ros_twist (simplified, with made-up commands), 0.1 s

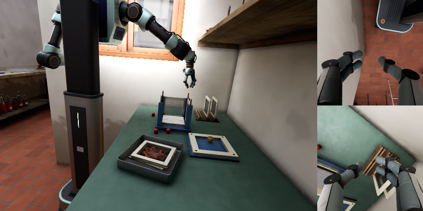R 431 -563 230, 7 -10 -99, 73 -67 12, 23, tips 0 -21 146, 12 19 146, -12 19 147. L 258 258 205, 3 2 -100, -99 -11 -3, 32, tips 0 25 145, 12 -24 147, -12 -24 147. Base. Camera -910 -643 437, 93 22 -28, 25 -96 7

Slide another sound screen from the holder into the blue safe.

right_twist: {linear: {x: 0.000, y: 0.000, z: 0.000}, angular: {x: 0.00, y: 0.00, z: 0.00}}
right_gripper: {position: 0.023}
right_thumb: {thumb_x: 0.000, thumb_y: 0.000, thumb_z: 0.000}
right_index: {index_x: 0.000, index_y: 0.000, index_z: 0.000}
right_middle: {middle_x: 0.000, middle_y: 0.000, middle_z: 0.000}
left_twist: {linear: {x: 0.004, y: -0.001, z: -0.001}, angular: {x: 0.00, y: 0.00, z: 0.00}}
left_gripper: {position: 0.032}
left_thumb: {thumb_x: 0.000, thumb_y: 0.000, thumb_z: 0.000}
left_index: {index_x: 0.000, index_y: 0.000, index_z: 0.000}
left_middle: {middle_x: 0.000, middle_y: 0.000, middle_z: 0.000}
cmd_vel: {linear: {x: -0.007, y: 0.000}, angular: {z: 0.00}}
